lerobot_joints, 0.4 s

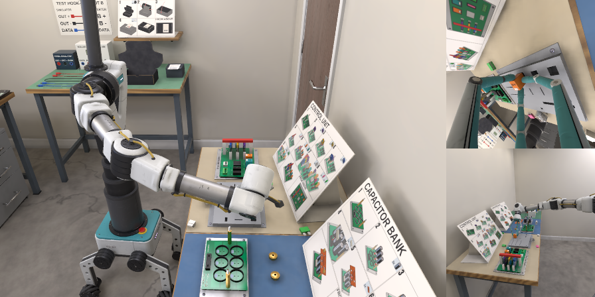R joints 86 54 -94 47 -47 86 -46, 646 -336 40, -4 64 -77, -84 -44 -32, 20, tips 0 -21 198, 7 5 198, -17 10 199. Torso joints 285. Base. Camera 651 -1263 799, -10 86 -51, 99 10 -2
{"j1.pos": 85.6, "j2.pos": 53.6, "j3.pos": -94.3, "j4.pos": 47.0, "j5.pos": -47.4, "j6.pos": 86.4, "j7.pos": -46.0, "grip.pos": 12, "thumb_x.pos": 0.0, "thumb_y.pos": -20.9, "thumb_z.pos": 198.3, "index_x.pos": 7.5, "index_y.pos": 4.9, "index_z.pos": 198.1, "middle_x.pos": -16.8, "middle_y.pos": 10.3, "middle_z.pos": 198.6, "t1.pos": 284.9, "forward.pos": 0.0, "left.pos": 0.0, "turn_left.pos": 0.0}

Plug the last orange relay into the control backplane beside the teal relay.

{"j1.pos": 85.4, "j2.pos": 53.6, "j3.pos": -94.3, "j4.pos": 47.0, "j5.pos": -47.3, "j6.pos": 86.4, "j7.pos": -46.1, "grip.pos": 13, "thumb_x.pos": 0.0, "thumb_y.pos": -22.7, "thumb_z.pos": 198.4, "index_x.pos": 9.1, "index_y.pos": 5.9, "index_z.pos": 198.1, "middle_x.pos": -17.3, "middle_y.pos": 10.5, "middle_z.pos": 199.1, "t1.pos": 284.9, "forward.pos": -0.1, "left.pos": 0.0, "turn_left.pos": 0.0}
